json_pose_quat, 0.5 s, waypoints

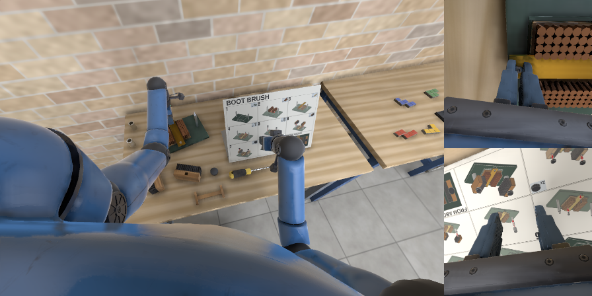R 541 -47 148, 60 22 -77, -34 94 0, 48. L 585 447 44, 0 0 -100, -83 -56 0, 9. Base. Head 17 59. Camera 95 20 769, 49 15 -86, 29 -96 0
{"right": {"position": [0.541, -0.047, 0.148], "rotation": [0.335, -0.161, 0.926, 0.060], "gripper": 0.048}, "left": {"position": [0.585, 0.447, 0.044], "rotation": [0.001, -0.883, 0.470, 0.001], "gripper": 0.009}, "base": [0.000, 0.000, 0.000], "head": [0.292, 1.036]}

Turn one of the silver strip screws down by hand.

{"left": {"position": [0.584, 0.446, 0.043], "rotation": [-0.003, -0.476, 0.879, -0.001], "gripper": 0.000}}
